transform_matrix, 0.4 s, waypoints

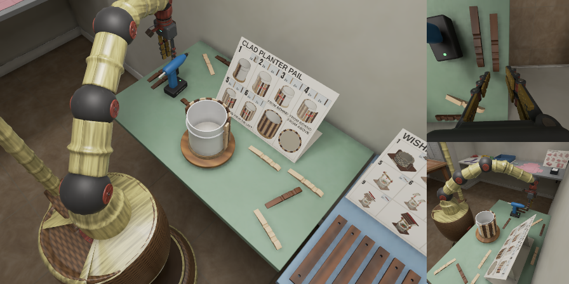R 679 433 55, 0 -1 -100, 0 100 -1, 40. Base. Camera 23 -472 1001, 40 38 -83, 69 -72 0
matrix: -1.000 -0.001 -0.004 0.679 -0.001 1.000 -0.008 0.433 0.004 -0.008 -1.000 0.055; gripper: 0.040
base: 0.000 0.000 0.000

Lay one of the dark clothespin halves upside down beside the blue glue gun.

matrix: -1.000 -0.001 -0.002 0.680 -0.001 1.000 -0.006 0.428 0.002 -0.006 -1.000 0.021; gripper: 0.030
